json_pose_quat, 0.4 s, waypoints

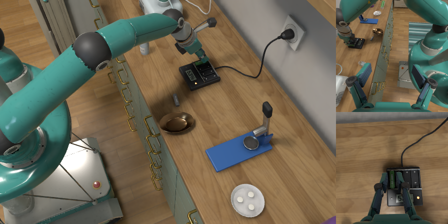R 747 -64 64, 52 0 -85, 0 -100 0, 22. L 356 145 288, 12 -75 -65, -99 -10 -6, 96. Camera 327 -723 903, 21 49 -84, 92 -40 0
{"right": {"position": [0.747, -0.064, 0.064], "rotation": [0.001, 0.963, -0.001, 0.271], "gripper": 0.022}, "left": {"position": [0.356, 0.145, 0.288], "rotation": [0.259, 0.666, -0.617, 0.328], "gripper": 0.096}}

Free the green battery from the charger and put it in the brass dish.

{"right": {"position": [0.748, -0.064, 0.061], "rotation": [0.001, 0.963, 0.000, 0.269]}, "left": {"rotation": [0.258, 0.666, -0.618, 0.328]}}
